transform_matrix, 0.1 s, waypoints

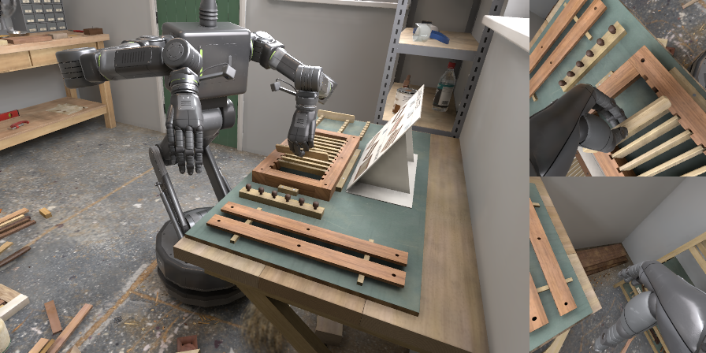R 591 -336 985, 0 0 -100, 91 -41 0, 96, tips 15 -12 123, 21 106 124, 4 106 125, -13 107 122, -28 104 102. L 517 55 890, -20 46 -86, -43 75 50, 0, tips 16 -38 123, 23 -53 125, 6 -53 126, -10 -42 56, -22 -42 51. Base. Camera 1270 -648 1333, -70 53 -47, 58 81 5
right matrix: 0.408 0.913 -0.001 0.591 0.913 -0.408 0.002 -0.336 0.002 -0.001 -1.000 0.985; gripper: 0.096; thumb: 0.015 -0.012 0.123; index: 0.021 0.106 0.124; middle: 0.004 0.106 0.125; ring: -0.013 0.107 0.122; little: -0.028 0.104 0.102
left matrix: -0.880 -0.430 -0.201 0.517 -0.473 0.750 0.463 0.055 -0.048 0.503 -0.863 0.890; gripper: 0.000; thumb: 0.016 -0.038 0.123; index: 0.023 -0.053 0.125; middle: 0.006 -0.053 0.126; ring: -0.010 -0.042 0.056; little: -0.022 -0.042 0.051
base: 0.000 0.000 0.000

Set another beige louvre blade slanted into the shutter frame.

right matrix: 0.402 0.916 0.004 0.591 0.916 -0.402 0.000 -0.336 0.002 0.003 -1.000 0.985
left matrix: -0.883 -0.422 -0.205 0.543 -0.466 0.736 0.491 0.020 -0.056 0.529 -0.847 0.884; thumb: 0.019 -0.077 0.100; index: 0.019 -0.033 0.114; middle: 0.004 -0.031 0.111; ring: -0.010 -0.043 0.056; little: -0.021 -0.042 0.051
